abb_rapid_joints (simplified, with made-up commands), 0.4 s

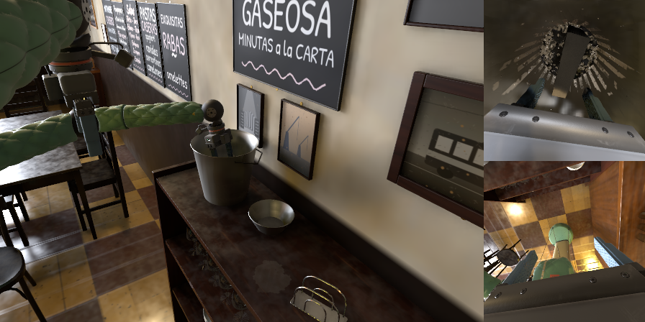R joints 152 49 -110 118 -43 98 -115, 509 -193 546, 0 0 -100, 0 -100 0, 110. L joints 90 34 -84 66 -84 83 -37, 1014 230 164, 9 -24 -97, 93 36 0, 74. Torso joints 883. Camera 464 -789 780, 47 75 -47, 85 -53 0
T_ROB_R: MoveAbsJ [151.6,49.0,-109.7,117.9,-43.2,97.9,-114.8], v10, fine, tool0;
T_ROB_R: g_MoveTo 110.0;
T_ROB_L: MoveAbsJ [89.7,33.9,-84.4,66.0,-83.6,82.7,-37.3], v10, fine, tool0;
T_ROB_L: g_MoveTo 73.6;
Set_torso [883.2];

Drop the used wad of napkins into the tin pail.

T_ROB_R: MoveAbsJ [151.6,49.0,-109.7,118.0,-43.2,97.8,-114.7], v10, fine, tool0;
T_ROB_L: MoveAbsJ [94.3,33.5,-84.2,65.1,-81.4,86.4,-37.1], v200, fine, tool0;
T_ROB_L: g_MoveTo 95.6;
